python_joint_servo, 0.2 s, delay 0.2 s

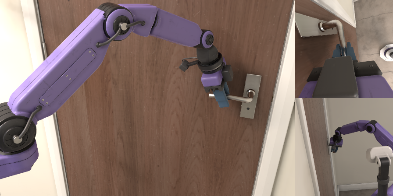R joints 0 -9 49 65 -11 42 64, 712 65 1008, 42 -6 -91, -69 -67 -27, 21. Camera 153 -578 1467, 38 79 -48, 90 -43 0
arm.servo_j([-0.003, -0.156, 0.861, 1.131, -0.190, 0.741, 1.120])
arm.gripper.move(0.021)

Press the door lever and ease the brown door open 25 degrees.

arm.servo_j([-0.056, -0.133, 0.842, 1.263, -0.474, 0.582, 1.339])
arm.gripper.move(0.000)
